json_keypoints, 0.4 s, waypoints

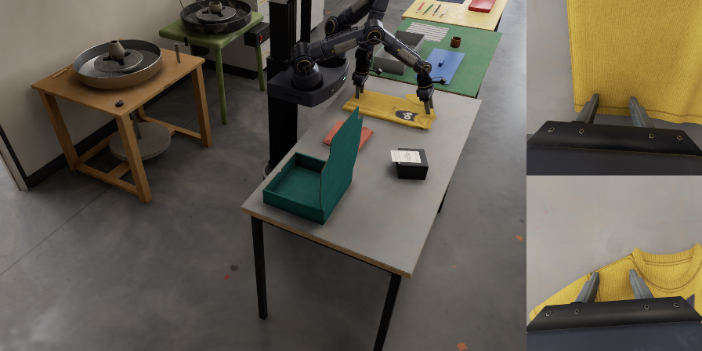R 640 70 17, 34 1 -94, 4 -100 0, 52. L 273 56 14, 0 0 -100, 4 -100 0, 52. Base. Camera 956 -1960 1221, -42 64 -65, 85 52 -4
{"right": {"points": [598.5, 68.0, 129.8, 638.2, 105.7, 17.1, 641.3, 33.9, 17.1]}, "left": {"points": [272.9, 56.3, 134.3, 274.4, 20.2, 14.3, 271.8, 92.6, 14.3]}, "base": [0.0, 0.0, 0.000]}

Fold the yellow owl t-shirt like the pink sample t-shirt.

{"right": {"points": [598.9, 64.9, 128.3, 638.5, 97.5, 15.5, 641.3, 35.7, 15.6]}, "left": {"points": [273.7, 53.3, 131.8, 275.1, 22.1, 11.9, 272.4, 84.5, 11.8]}}
